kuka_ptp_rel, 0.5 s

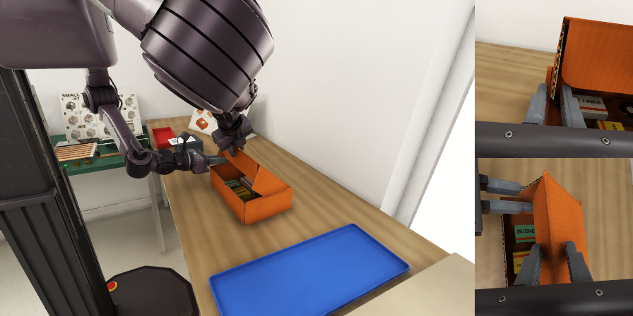R joints 46 49 -82 111 -32 -28 23, 431 -40 174, 34 48 -81, 91 5 41, 29. L joints -4 8 -69 70 72 0 30, 416 51 104, 98 8 -17, 9 -100 3, 16. Torso joints 871. Base. Camera 157 -657 465, 37 82 -43, 91 -41 1

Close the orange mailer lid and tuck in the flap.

R: PTP_REL {A1 -0.03, A2 0.03, A3 -0.02, A4 0.05, A5 0.05, A6 -0.03, A7 -0.03}
R: GRIP(26.7)
L: PTP_REL {A1 -5.85, A2 -0.21, A3 3.31, A4 3.75, A5 -0.79, A6 5.06, A7 -3.50}
L: GRIP(13.2)
